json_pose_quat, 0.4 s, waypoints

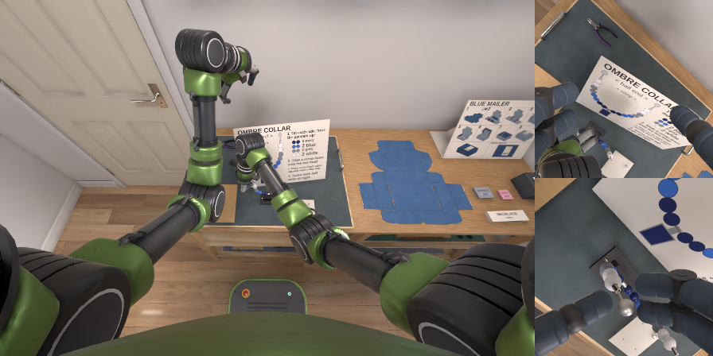R 540 64 981, 25 -15 -96, 82 -49 29, 16, tips 0 -17 129, 12 16 130, -12 16 131. L 667 97 1328, 41 7 -91, 56 -81 18, 72, tips 0 45 145, 12 -43 147, -12 -44 146. Base. Camera 103 2 1769, 50 0 -87, 1 -100 0
{"right": {"position": [0.540, 0.064, 0.981], "rotation": [0.128, 0.859, 0.490, 0.070], "gripper": 0.016, "thumb": [0.000, -0.017, 0.129], "index": [0.012, 0.016, 0.130], "middle": [-0.012, 0.016, 0.131]}, "left": {"position": [0.667, 0.097, 1.328], "rotation": [0.029, 0.928, 0.306, 0.210], "gripper": 0.072, "thumb": [0.000, 0.045, 0.145], "index": [0.012, -0.043, 0.147], "middle": [-0.012, -0.044, 0.146]}, "base": [0.000, 0.000, 0.000]}

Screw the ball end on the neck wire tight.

{"right": {"position": [0.539, 0.063, 0.981], "rotation": [0.118, 0.869, 0.476, 0.064], "gripper": 0.015}, "left": {"position": [0.666, 0.097, 1.328], "rotation": [0.028, 0.928, 0.305, 0.210]}}
